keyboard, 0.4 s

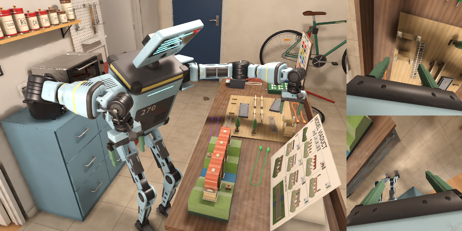R -191 573 751, 0 100 0, -74 0 -67, 110. L 597 669 1205, 0 100 0, -95 0 31, 76. Base. Camera 788, -2 48 88, 100 5 0

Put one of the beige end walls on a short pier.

L> f7
